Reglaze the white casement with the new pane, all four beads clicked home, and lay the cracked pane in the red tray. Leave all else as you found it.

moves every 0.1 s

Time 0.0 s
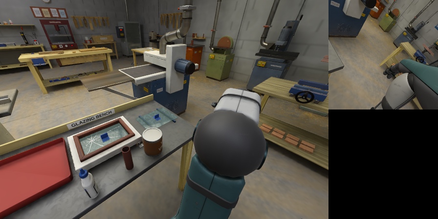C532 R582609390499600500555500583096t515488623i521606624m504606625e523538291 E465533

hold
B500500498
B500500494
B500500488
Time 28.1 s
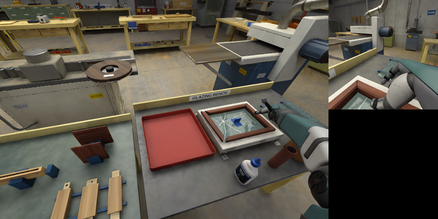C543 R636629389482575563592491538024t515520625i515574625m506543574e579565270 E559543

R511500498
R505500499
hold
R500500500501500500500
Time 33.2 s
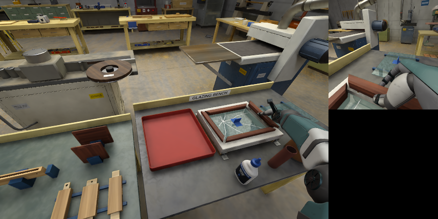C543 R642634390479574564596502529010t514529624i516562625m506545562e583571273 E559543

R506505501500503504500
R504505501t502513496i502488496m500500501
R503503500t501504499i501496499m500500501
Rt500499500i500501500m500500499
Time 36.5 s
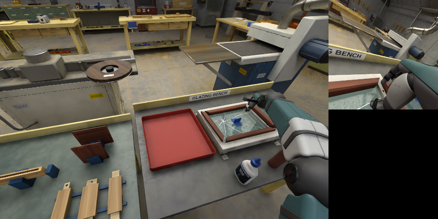C543 R621628398498596528554477581025t515519624i515574625m506543574e575572277 E559543

R483501506495487488500
R483501506495487488500
R483501506495487488500
R483501506495487489500
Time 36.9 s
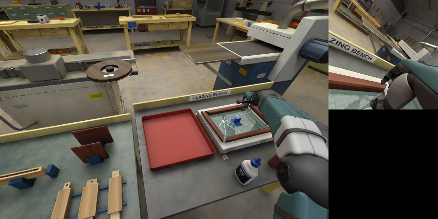C543 R615628400510597522532476592025t515519624i515574625m506543574e572572279 E559543

R482501506495487489500
R482500505495487488500
R483500505496487488500
R483501505496487488500
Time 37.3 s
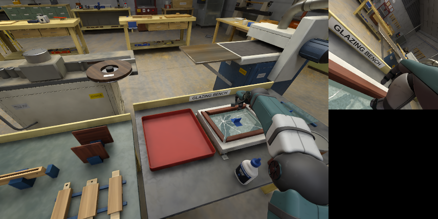C543 R608629402523596518509479597025t515519624i515574625m506543574e570573281 E559543

R483502505496487489500
R482502505496487489500
R482502505496487488500
R484502504496487489500
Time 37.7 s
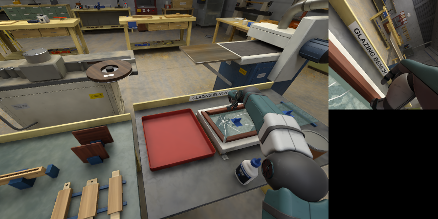C543 R601629404536592519487485598025t515519624i515574625m506543574e566574282 E559543

R487501503497490491500
R491500502499493494500
R496500501
hold
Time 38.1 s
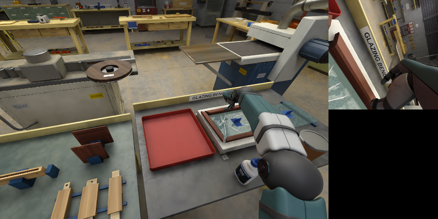C543 R598629406542588521475489596025t515519624i515574625m506543574e565574282 E559543

hold
R499505500t500503500i500496500
R499510500499500500500t501514498i502486498m500500498
R500515500t500506499i500494499m500501500
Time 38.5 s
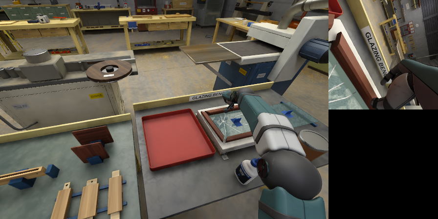C543 R597632406542588520475490596017t516524624i516569625m506543573e565574283 E559543

R500517500t499499500i499502500m500500501
R500516499
R500512499
R500507500
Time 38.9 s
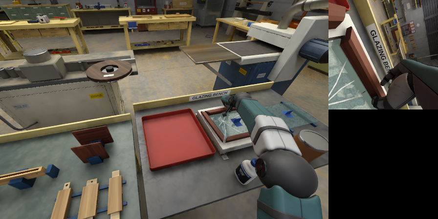C543 R598638405542588520475490596019t515523624i515571625m506543574e565576284 E559543

hold
hold
Rt500504500i500496500
hold
Rt500504500i500496500
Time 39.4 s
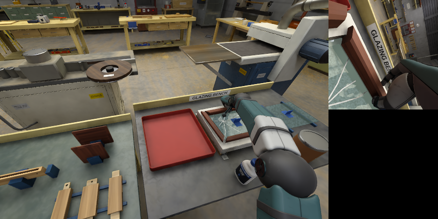C543 R597639406542588520475490596016t515526624i515569625m506543574e565576284 E559543

Rt500503500i500495500
Rt500498500
Ri501494500
Ri501493500
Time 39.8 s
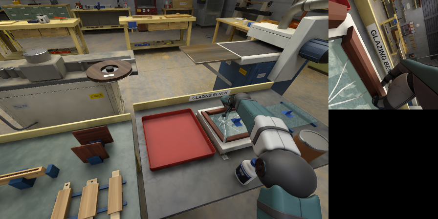C543 R597638406542588520475490596015t515525624i515567626m506543574e565576284 E559543

Ri501493499
Ri501492499
Ri501492499
hold
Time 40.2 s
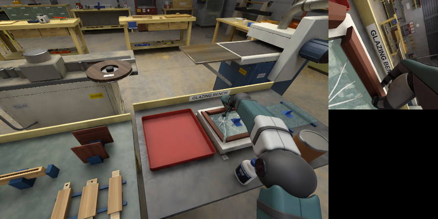C543 R597638406542588521475489596014t515524624i515562626m506543574e565576284 E559543

Rt501505499i501494498
Rt502516496i503483493m500500497
Rt503528491i506472487
Rt504534486i508465481m500500497
R500500499i507465481m500500497
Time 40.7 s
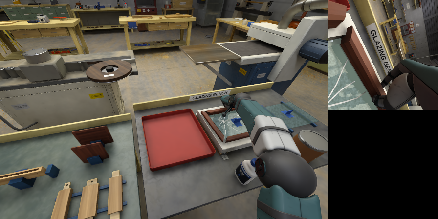C543 R597638406542588521475490596009t515528623i515560625m506544571e565576284 E559543

R500499499t504534486m500500497
R500497499m500500497
R500495499m500500497
R500492499
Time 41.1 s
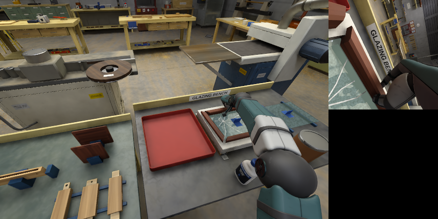C543 R597638405542589520475490596009t516528624i516560625m507544567e565576283 E559543

R500490499i507464481m500500497
R500488499
R500486499m500500497
R500489498t503531488i507467483m500501498
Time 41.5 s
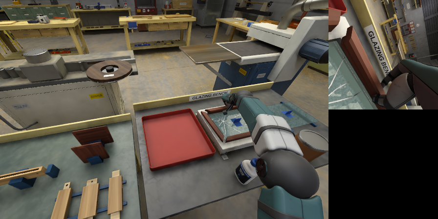C543 R597634406542588520475490596009t516528624i516560625m507544564e565575284 E559543

R500494500t502525491i505472487m500501498
R500493500t502529489i506469485
R500491500t503532487i507466482
R500495500t503534486i507465481
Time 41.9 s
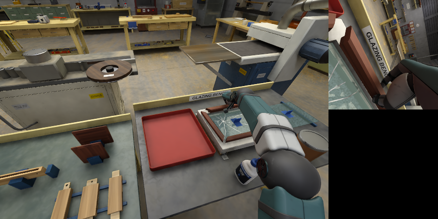C543 R597631406542588520475490596009t515528624i516560625m507545563e565574283 E559543

hold
hold
hold
R499502504
R498504507
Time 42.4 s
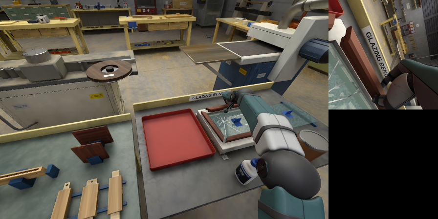C543 R597632406542589520475490596009t515528624i516560625m507545563e565575283 E559543

R498506510499499500500
R497507511
R498507509
R499506505t502526491i505473487
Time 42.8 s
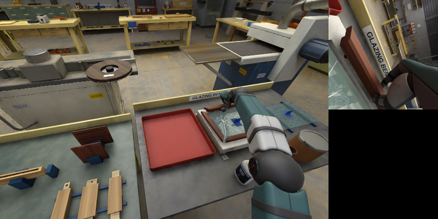C543 R596635410542589520474491596009t515528624i516560625m507545563e565582287 E559543

R500503502501500500500t501509498i502490497
Rt500499500i500501500
Rt500497500i499503500
Rt500496500i499505500
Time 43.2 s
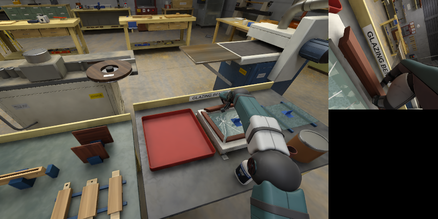C543 R596636411542589520474490596013t515525624i516562626m507545563e565582287 E559543

Rt500489500i499514499m500499505
Rt500493500m500499504
Rt500497500i500507500m500498508
Rt500501500m500500506
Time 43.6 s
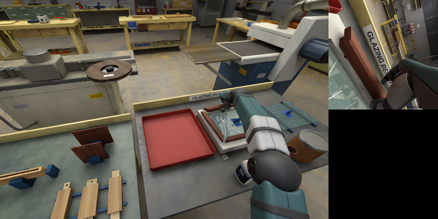C543 R596636411542589520474490596026t515518624i515575625m507543568e565582287 E559543

Rm500500506
Rt500501500
hold
hold
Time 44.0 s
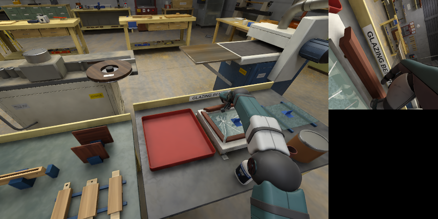C543 R596636411542589520474490596025t515519624i515575626m507543574e565582287 E559543

R500493499
R500486498
R502479489498500500500
R506478477497500499500
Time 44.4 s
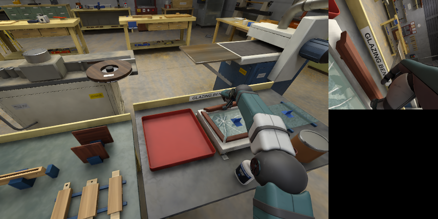C543 R597629408542589519474492596025t515519624i515575626m507543574e565579286 E559543

R510485462495500498500
R512496451493500498500
R514502447492500498500
R515504446492500498500
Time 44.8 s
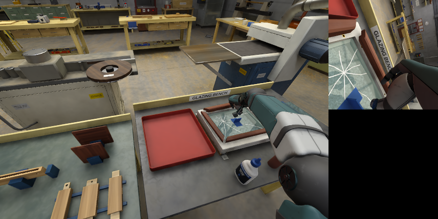C543 R602628387545589511474501596025t515519624i515575626m507543574e565562273 E559543

R515503446492501498500
R515503446492501499500
R514503449492501499500
R513503455493501499500
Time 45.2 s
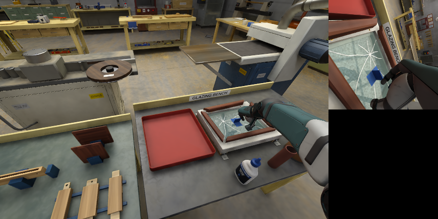C543 R607629365547588502475511596025t515519624i515575626m507543574e564551260 E559543

R511503467495501500500
R507502480496501500500
R504501491
hold
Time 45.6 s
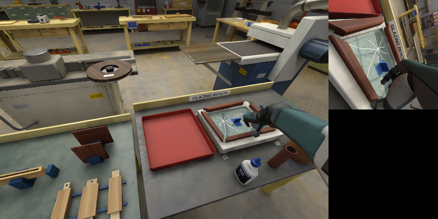C543 R610629358547588498475515596025t515519624i515575626m507543574e564548255 E559543

hold
hold
R501505499t500503500i500497500
R500511499t501508499i501491498m500500499
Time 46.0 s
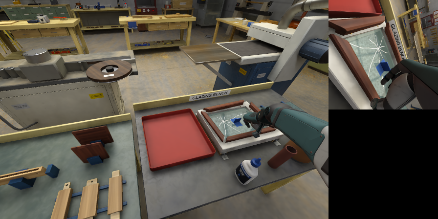C543 R610631358547588498476516596022t515520624i515573625m507543574e564548255 E559543

R500516499t500503500i500497500m500500501
R500517500t501510498i501490498m500500499
R500516500t500499500i500501500m500500501
R500513499t499497501i499504501
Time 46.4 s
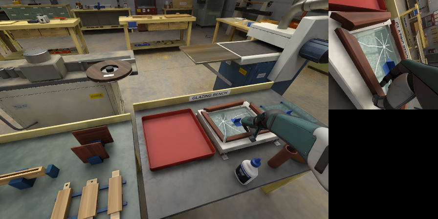C543 R610638357547588498476516596014t516526623i516567624m507543574e565549257 E559543

R500508499i499506501
hold
hold
Rt501506500i500496500
hold
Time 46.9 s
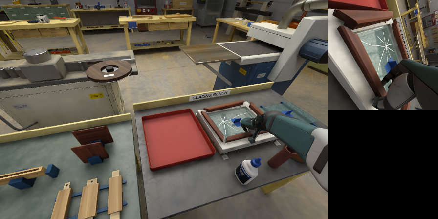C543 R610639357547588497476516596017t514524625i515569625m507543574e566549258 E559543

Ri500496500
Rt501506500i500496500
Rt501506500i500496500
Rt501506500i500495500
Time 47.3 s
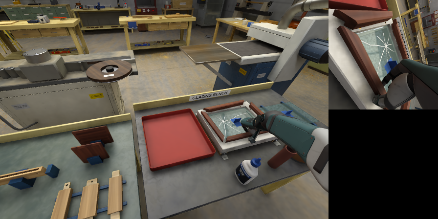C543 R610639357547588497476516596012t514528625i515566626m507543574e566549258 E559543

Rt501507499i500501500
Rt501504499i500498500
Rt502517495i502485495m500500498
Rt504529489i505472489m500500497
Rt506538482i507464482m500500497
R499500501m500500497
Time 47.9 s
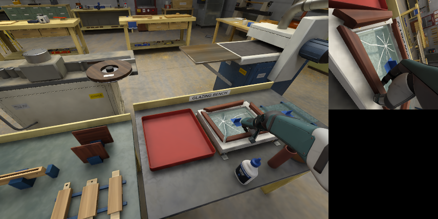C543 R610639357547588498476516596007t514531624i516564625m507543571e566549258 E559543

R498498501m500500497
R499496501m500500497
R499493501m500500497
R499491501
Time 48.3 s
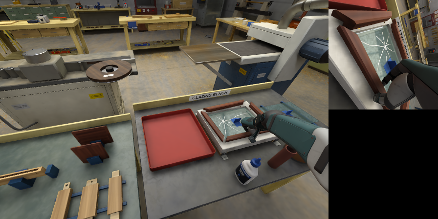C543 R610637357547588498476516596007t514531624i516564625m507543568e565549257 E559543

R499490500m500500497
R500494500t505533485i506468485m500500497
R501494500t504526490i504475490m500500497
R500492500t503519494i503481494m500500497
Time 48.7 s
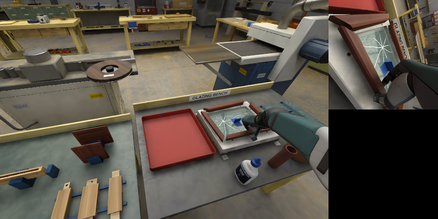C543 R610635357547588498476516596008t514531624i515564625m507543564e565549256 E559543

R500491499t503517495i503483495m500501498
Rt503519494i503481493
Rt503523492i504477491m500501500
Rt504526490i505474489
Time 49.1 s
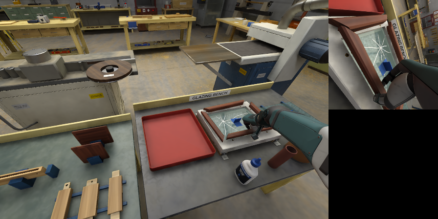C543 R610633357547588498476516596008t514531624i517564626m507545563e565548256 E559543

Rt504530488i505471487
Rt505534485i500466483
R501501497t511534484i497466482
R502502493499500500500t514534484
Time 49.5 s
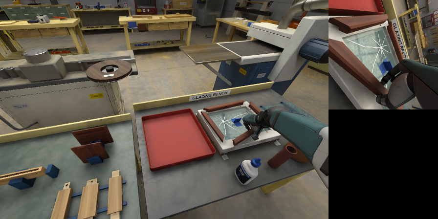C543 R610633357547588497476516596006t508533623i518563625m507545563e565548255 E559543

R504504490
R504506489498500500500i506466483
R503507492
R501506495t504528489i505473489
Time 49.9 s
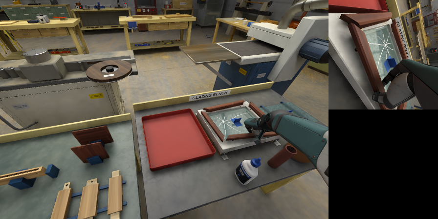C543 R612636353547588495476518595008t518531625i515564625m507545563e565547254 E559543

R501503497t499510497i502490497
Rt497499500i500501500
Rt497497500i500503500
R500500500t498495500i500504500
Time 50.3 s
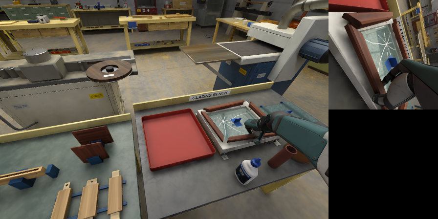C543 R612636352547588495476518595012t516528625i515567625m507545563e565547254 E559543

Rt499487499i500511499m500499505
Rt499490500i500509500m500498507
Rt500494500i500504500m499498507
Rt500499500m499500506
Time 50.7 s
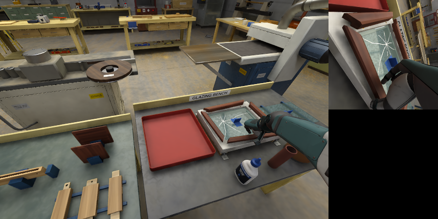C543 R612636352547588495476518595025t515518625i515575625m506542570e565547254 E559543

Rt500501500
Rm500501503
hold
hold
R500493500t500505500i500495500
